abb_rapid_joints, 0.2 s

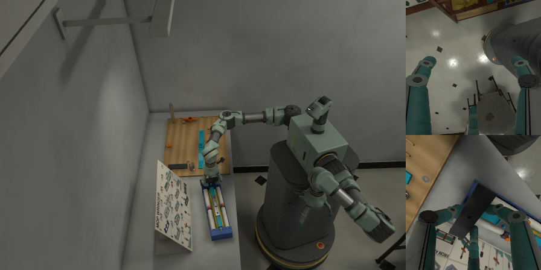R joints 87 23 -85 80 -130 111 118, 571 -108 102, 2 2 -100, 12 99 2, 48, tips 0 -32 147, 28 17 147, -26 17 147. L joints 154 76 -110 130 -108 145 -89, 253 360 329, 0 0 -100, 0 -100 0, 142, tips 0 82 147, 71 -41 147, -71 -41 147. Torso joints 301. Base. Camera 869 995 1624, -17 -69 -71, -95 29 -6
T_ROB_R: MoveAbsJ [86.9,22.8,-85.4,80.5,-130.2,111.4,118.1], vmax, fine, tool0;
T_ROB_R: g_MoveTo 47.9;
T_ROB_R: Set_thumb [0.0,-32.0,147.2];
T_ROB_R: Set_index [27.6,17.2,146.6];
T_ROB_R: Set_middle [-26.4,16.9,146.7];
T_ROB_L: MoveAbsJ [153.9,75.6,-109.9,129.9,-108.1,145.5,-88.7], vmax, fine, tool0;
T_ROB_L: g_MoveTo 142.1;
T_ROB_L: Set_thumb [0.0,82.0,146.6];
T_ROB_L: Set_index [71.1,-41.0,146.5];
T_ROB_L: Set_middle [-71.1,-41.0,146.5];
Set_torso [300.7];
Set_base [0.0,0.0,0.0];

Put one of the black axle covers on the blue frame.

T_ROB_R: MoveAbsJ [86.1,23.2,-85.3,80.6,-130.3,110.7,118.0], vmax, fine, tool0;
T_ROB_R: g_MoveTo 45.8;
T_ROB_R: Set_thumb [0.0,-28.8,146.3];
T_ROB_R: Set_index [28.4,16.0,146.6];
T_ROB_R: Set_middle [-27.2,15.7,146.7];
T_ROB_L: MoveAbsJ [153.9,75.7,-110.0,129.9,-108.2,145.5,-88.8], vmax, fine, tool0;
Set_base [-0.2,0.1,0.0];
